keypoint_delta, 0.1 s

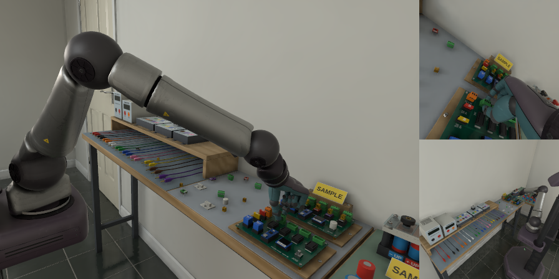R 205 337 587, 5 100 5, 81 -7 59, 2, tips 15 35 124, 17 59 125, 7 45 62, -11 43 56, -22 42 51. Base. Camera 375, 1 24 97, 100 -6 0

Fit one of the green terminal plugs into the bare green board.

R500501501497501496504500502t500499500i499502500m500500500r500500500l500500500 B500500500
